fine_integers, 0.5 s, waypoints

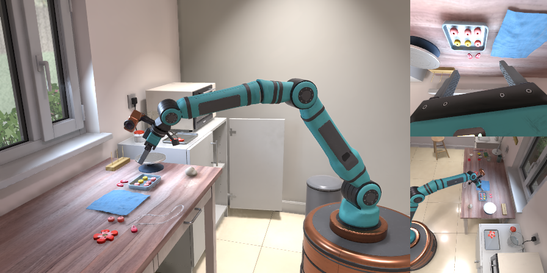R 1019 -287 148, 40 -37 -84, 52 85 -13, 91. Camera 1383 1061 595, -42 -87 -26, -90 44 -3
101880,-28703,14791,6573,25199,-3687,9110

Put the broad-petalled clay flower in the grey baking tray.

114263,-10421,13343,-1826,26515,111,9110
